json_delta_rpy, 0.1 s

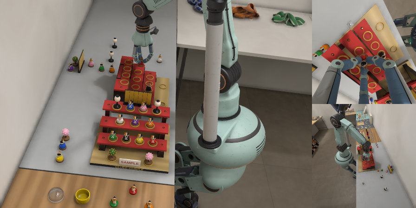R 354 -11 907, -5 -1 -100, -78 63 4, 14, tips 0 -15 146, 13 7 146, -13 7 146. Base. Camera -382 1190 1808, 36 -69 -63, -83 -54 11

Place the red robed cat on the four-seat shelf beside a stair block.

{"arm": {"position": {"x": -7.7, "y": -12.7, "z": -12.2}, "rotation": {"roll": 0.3, "pitch": 0.3, "yaw": 2.3}, "grip": 0.00}}
